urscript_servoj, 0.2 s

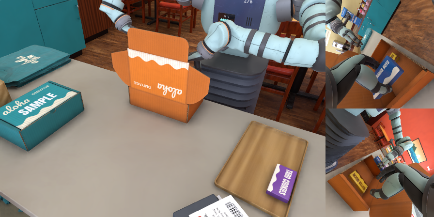R joints 36 99 -36 119 155 -57 -69, 391 -275 975, 20 18 -96, -6 98 17, 30, tips 12 18 104, 17 61 105, 3 61 105. L joints 80 34 -69 113 83 -67 20, 397 -80 928, 21 0 -98, 2 100 0, 53, tips 13 -6 104, 18 -71 105, 4 -72 105. Torso joints 231. Base. Camera 1125 189 1373, -71 -36 -60, -46 89 1
servoj([0.6253, 1.7348, -0.6278, 2.0832, 2.6988, -1.0031, -1.2059]) # right
rq_move(160) # right
set_thumb([0.012, 0.018, 0.104]) # right
set_index([0.017, 0.061, 0.105]) # right
set_middle([0.003, 0.061, 0.105]) # right
servoj([1.3889, 0.5866, -1.2089, 1.9722, 1.4495, -1.1712, 0.3571]) # left
rq_move(87) # left
set_thumb([0.013, -0.006, 0.104]) # left
set_index([0.018, -0.071, 0.105]) # left
set_middle([0.004, -0.072, 0.105]) # left
set_torso([0.231])
set_base([0.000, 0.000, 0.0000])

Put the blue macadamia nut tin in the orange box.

servoj([0.6257, 1.7348, -0.6275, 2.0862, 2.6974, -1.0002, -1.2046]) # right
set_thumb([0.013, 0.019, 0.104]) # right
set_index([0.017, 0.060, 0.105]) # right
servoj([1.4108, 0.5002, -1.2183, 1.8941, 1.4227, -1.1686, 0.3756]) # left
rq_move(133) # left
set_thumb([0.014, -0.023, 0.103]) # left
set_index([0.017, -0.059, 0.104]) # left
set_middle([0.004, -0.066, 0.104]) # left
